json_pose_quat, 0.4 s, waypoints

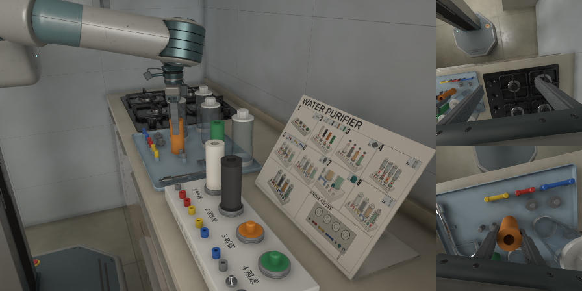R 528 -66 96, 0 0 -100, 35 94 0, 48. L 381 416 452, 0 0 -100, 0 100 0, 128. Base. Camera 239 -1180 532, 34 85 -40, 93 -38 -1
{"right": {"position": [0.528, -0.066, 0.096], "rotation": [0.000, -0.178, -0.984, 0.002], "gripper": 0.048}, "left": {"position": [0.381, 0.416, 0.452], "rotation": [0.001, 0.001, -1.000, 0.000], "gripper": 0.128}, "base": [0.000, 0.000, 0.000]}

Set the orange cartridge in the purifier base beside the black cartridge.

{"right": {"position": [0.528, -0.071, 0.130], "rotation": [-0.001, -0.178, -0.984, 0.001], "gripper": 0.042}, "left": {"position": [0.381, 0.415, 0.452], "rotation": [0.000, 0.001, -1.000, 0.000]}}
